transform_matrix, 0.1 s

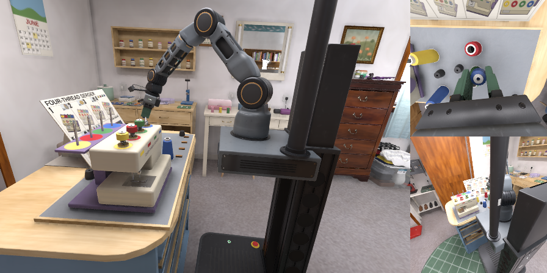R 557 -190 172, 32 8 -94, 26 -96 0, 28. Base. Camera 179 744 406, 8 -94 -33, -99 -10 5
matrix: 0.911 0.265 0.316 0.557 0.251 -0.964 0.085 -0.190 0.327 0.002 -0.945 0.172; gripper: 0.028
base: 0.000 0.000 0.000

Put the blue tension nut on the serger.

matrix: 0.882 0.357 0.309 0.536 0.337 -0.934 0.116 -0.140 0.330 0.001 -0.944 0.193; gripper: 0.016
